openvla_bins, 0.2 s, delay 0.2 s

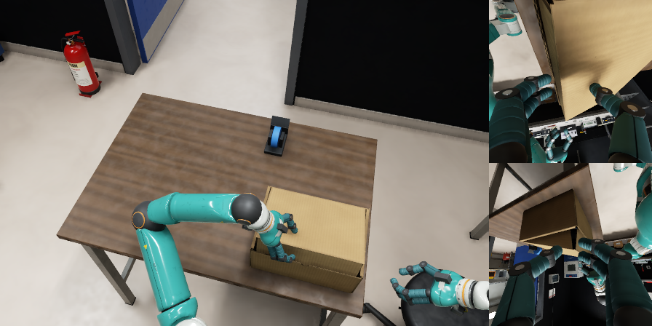R 394 291 987, -59 4 80, -61 63 -48, 23, tips 0 -21 146, 12 20 147, -12 19 146. L 127 219 1080, 52 48 71, 28 -88 39, 58, tips 0 38 146, 12 -37 147, -12 -36 147. Base. Camera 1184, 1 -60 -80

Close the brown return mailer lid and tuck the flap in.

128 128 128 128 128 128 47 128 128 128 128 128 128 128 128 128 127 133 127 116 123 131 110 128 128 128 128 128 128 128 128 128 128 128 128
